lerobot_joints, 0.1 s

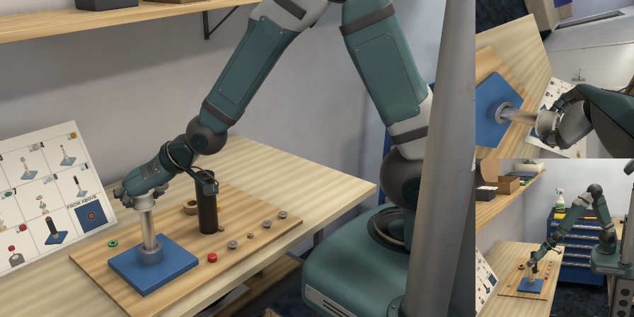R joints -31 16 130 -18 -56, 520 258 195, 63 -20 -75, 30 96 -1, 37, tips 14 20 124, 21 71 125, 4 72 125. Torso joints 655. Base. Camera -250 625 665, 70 -57 -43, -65 -76 -5
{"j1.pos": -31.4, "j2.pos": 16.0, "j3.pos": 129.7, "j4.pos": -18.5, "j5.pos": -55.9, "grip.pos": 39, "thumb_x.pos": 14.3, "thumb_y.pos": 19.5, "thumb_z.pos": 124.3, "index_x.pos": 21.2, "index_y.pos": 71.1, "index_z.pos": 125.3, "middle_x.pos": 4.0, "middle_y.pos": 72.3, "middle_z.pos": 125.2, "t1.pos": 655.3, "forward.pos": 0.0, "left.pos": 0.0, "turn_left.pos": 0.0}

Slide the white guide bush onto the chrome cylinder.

{"j1.pos": -31.4, "j2.pos": 18.3, "j3.pos": 129.9, "j4.pos": -20.9, "j5.pos": -55.9, "grip.pos": 23, "thumb_x.pos": 15.5, "thumb_y.pos": 40.4, "thumb_z.pos": 119.4, "index_x.pos": 20.6, "index_y.pos": 59.2, "index_z.pos": 122.3, "middle_x.pos": 4.3, "middle_y.pos": 64.8, "middle_z.pos": 123.1, "t1.pos": 655.3, "forward.pos": 0.0, "left.pos": 0.0, "turn_left.pos": 0.0}
